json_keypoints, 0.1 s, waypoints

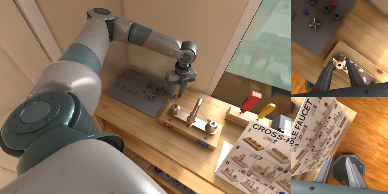R 463 -276 307, 0 0 -100, -82 -58 0, 40. L 555 305 168, 1 1 -100, 85 -52 0, 38. Base. Head 47 48. Camera 109 58 707, 45 49 -75, 73 -68 0
{"right": {"points": [462.3, -276.4, 427.0, 487.2, -259.1, 307.1, 438.5, -293.4, 306.9]}, "left": {"points": [553.6, 304.2, 287.7, 579.6, 290.1, 167.8, 530.0, 320.6, 167.6]}, "base": [0.0, 0.0, 0.000], "head": [0.825, 0.840]}

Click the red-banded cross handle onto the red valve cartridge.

{"right": {"points": [462.6, -275.9, 426.7, 487.3, -259.1, 306.7, 438.6, -293.3, 306.7]}, "left": {"points": [541.5, 280.6, 281.8, 562.9, 268.5, 161.9, 521.2, 293.9, 161.8]}, "base": [0.0, -0.1, 0.000], "head": [0.822, 0.840]}
